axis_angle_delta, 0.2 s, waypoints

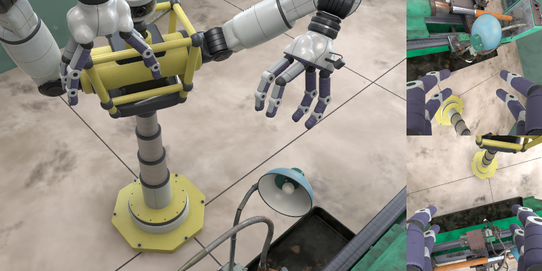R 549 -158 1533, 0 0 -100, -14 99 0, 202, tips 29 -117 235, 29 116 235, -29 116 235, -29 -116 235. L 705 304 1402, 35 -51 -79, 0 -84 54, 136, tips 29 83 235, 29 -78 236, -29 -78 236, -29 78 236. Camera 1453 -215 2230, -65 23 -73, 33 94 0

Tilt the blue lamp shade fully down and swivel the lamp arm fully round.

right position: 0.0 0.0 0.0
left position: 4.6 -0.8 -2.7; rotation: -0.79 -0.61 0.00 10.1; gripper: 14.9; thumb: 0.0 0.4 -0.1; index: 0.0 -0.9 -0.1; middle: 0.0 -0.9 -0.1; ring: 0.0 0.9 -0.1
